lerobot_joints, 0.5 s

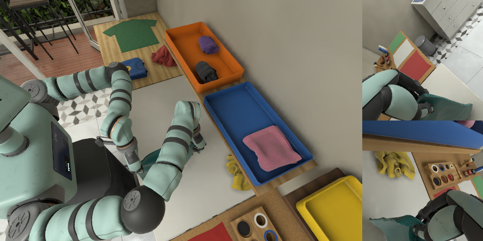R joints 115 45 -99 79 136 -111 154, 559 -137 1054, -17 25 -95, 39 -87 -30, 0, tips 12 36 102, 17 49 105, 3 49 105. L joints 99 22 -61 106 110 -88 43, 330 -137 1063, 6 15 -99, -4 99 14, 0, tips 14 -35 104, 20 -45 105, 4 -44 104. Torso joints 244. Base. Camera 405 -358 1696, 21 46 -86, 92 -39 1
{"right_j1.pos": 115.2, "right_j2.pos": 44.8, "right_j3.pos": -99.0, "right_j4.pos": 78.9, "right_j5.pos": 135.9, "right_j6.pos": -110.6, "right_j7.pos": 153.6, "right_grip.pos": 0, "right_thumb_x.pos": 12.2, "right_thumb_y.pos": 36.0, "right_thumb_z.pos": 102.5, "right_index_x.pos": 17.5, "right_index_y.pos": 48.6, "right_index_z.pos": 104.9, "right_middle_x.pos": 3.0, "right_middle_y.pos": 49.1, "right_middle_z.pos": 105.0, "left_j1.pos": 99.1, "left_j2.pos": 21.7, "left_j3.pos": -61.3, "left_j4.pos": 106.2, "left_j5.pos": 109.6, "left_j6.pos": -88.2, "left_j7.pos": 42.9, "left_grip.pos": 0, "left_thumb_x.pos": 14.2, "left_thumb_y.pos": -35.3, "left_thumb_z.pos": 103.6, "left_index_x.pos": 19.7, "left_index_y.pos": -45.3, "left_index_z.pos": 104.7, "left_middle_x.pos": 3.7, "left_middle_y.pos": -44.4, "left_middle_z.pos": 104.3, "t1.pos": 243.8, "forward.pos": 0.0, "left.pos": 0.0, "turn_left.pos": 0.0}

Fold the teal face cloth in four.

{"right_j1.pos": 113.1, "right_j2.pos": 40.4, "right_j3.pos": -97.4, "right_j4.pos": 80.6, "right_j5.pos": 129.7, "right_j6.pos": -108.2, "right_j7.pos": 158.8, "right_grip.pos": 0, "right_thumb_x.pos": 14.8, "right_thumb_y.pos": 50.9, "right_thumb_z.pos": 95.8, "right_index_x.pos": 17.0, "right_index_y.pos": 35.9, "right_index_z.pos": 99.8, "right_middle_x.pos": 3.7, "right_middle_y.pos": 42.4, "right_middle_z.pos": 102.2, "left_j1.pos": 93.3, "left_j2.pos": 27.1, "left_j3.pos": -61.5, "left_j4.pos": 113.4, "left_j5.pos": 107.3, "left_j6.pos": -86.6, "left_j7.pos": 42.3, "left_grip.pos": 0, "left_thumb_x.pos": 15.2, "left_thumb_y.pos": -53.4, "left_thumb_z.pos": 95.3, "left_index_x.pos": 17.1, "left_index_y.pos": -33.7, "left_index_z.pos": 99.5, "left_middle_x.pos": 3.7, "left_middle_y.pos": -39.5, "left_middle_z.pos": 101.3, "t1.pos": 245.2, "forward.pos": 0.0, "left.pos": 0.0, "turn_left.pos": 0.0}
